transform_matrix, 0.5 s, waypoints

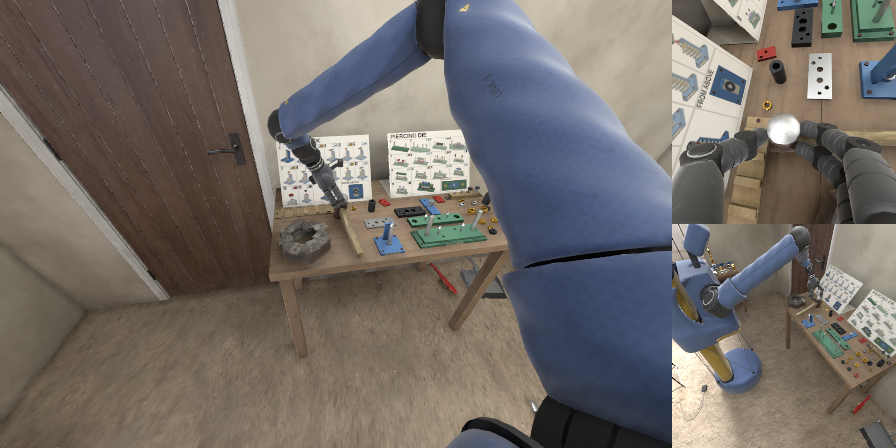R 878 -220 911, 15 -48 -86, -98 2 -19, 37, tips 0 -32 177, 15 28 178, -15 27 177. Base. Head -14 38. Camera 140 -24 1381, 76 -19 -62, -24 -97 0
matrix: -0.110 -0.982 0.153 0.878 -0.876 0.023 -0.482 -0.220 0.470 -0.187 -0.863 0.911; gripper: 0.037; thumb: 0.000 -0.032 0.177; index: 0.015 0.028 0.178; middle: -0.015 0.027 0.177
base: 0.000 0.000 0.000
head: -0.243 0.663

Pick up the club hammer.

matrix: -0.110 -0.982 0.153 0.878 -0.877 0.023 -0.480 -0.220 0.468 -0.187 -0.864 0.913; gripper: 0.022; thumb: 0.000 -0.027 0.175; index: 0.015 0.022 0.177; middle: -0.015 0.024 0.176
